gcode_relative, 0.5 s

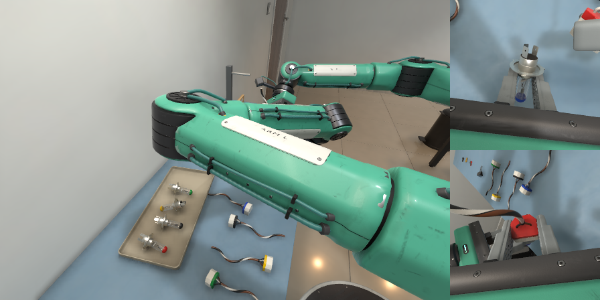R 576 155 979, -50 60 -62, 79 1 -62, 31. L 515 155 915, 49 28 -82, 62 -78 11, 20. Camera 102 514 1353, 73 -30 -62, -39 -92 -1

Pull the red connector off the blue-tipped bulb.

T1 G91 G1 X6.3 Y-24.1 Z9.9 A15.7 B0.6 C4.7 S0.0
T2 G91 G1 X44.5 Y97.5 Z-9.3 A-5.2 B5.0 C4.9 S0.5
